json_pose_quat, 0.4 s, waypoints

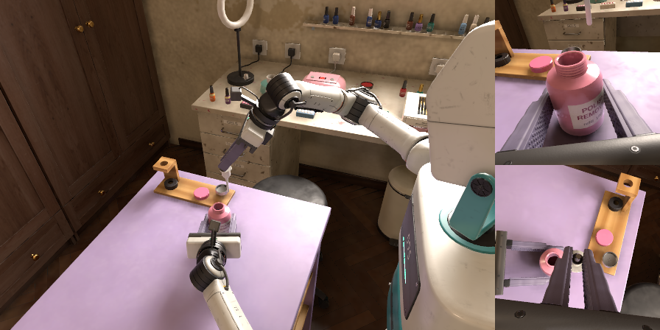R 564 -244 1012, 57 5 -82, 8 -100 0, 14. L 581 -207 836, 24 -91 -34, -97 -26 0, 63. Base. Camera 274 448 1594, 25 -74 -62, -96 -28 -4
{"right": {"position": [0.564, -0.244, 1.012], "rotation": [0.014, -0.953, -0.038, -0.300], "gripper": 0.014}, "left": {"position": [0.581, -0.207, 0.836], "rotation": [0.349, 0.649, -0.498, 0.457], "gripper": 0.063}, "base": [0.000, 0.000, 0.000]}

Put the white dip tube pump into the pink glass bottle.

{"right": {"position": [0.577, -0.202, 0.992], "rotation": [0.013, -0.953, -0.038, -0.300], "gripper": 0.010}, "left": {"position": [0.581, -0.207, 0.835], "rotation": [0.350, 0.649, -0.498, 0.457], "gripper": 0.058}}
